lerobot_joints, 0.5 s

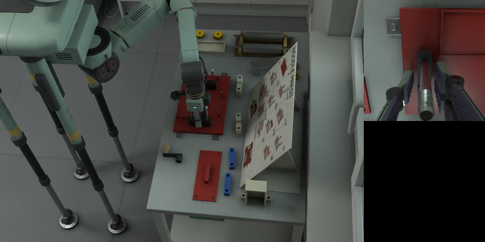R joints -55 103 86 132 78 84 103, 572 -77 46, 0 0 -100, 0 100 0, 30. Torso joints 619. Base. Camera 840 -1179 1560, -17 57 -80, 98 15 -11
{"j1.pos": -54.7, "j2.pos": 103.0, "j3.pos": 86.1, "j4.pos": 132.0, "j5.pos": 78.0, "j6.pos": 84.2, "j7.pos": 103.0, "grip.pos": 25, "t1.pos": 619.0, "forward.pos": 0.0, "left.pos": 0.0, "turn_left.pos": 0.0}

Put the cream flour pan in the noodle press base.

{"j1.pos": -55.4, "j2.pos": 105.7, "j3.pos": 79.4, "j4.pos": 130.2, "j5.pos": 71.5, "j6.pos": 87.8, "j7.pos": 104.3, "grip.pos": 25, "t1.pos": 619.1, "forward.pos": -0.2, "left.pos": 0.2, "turn_left.pos": 0.0}
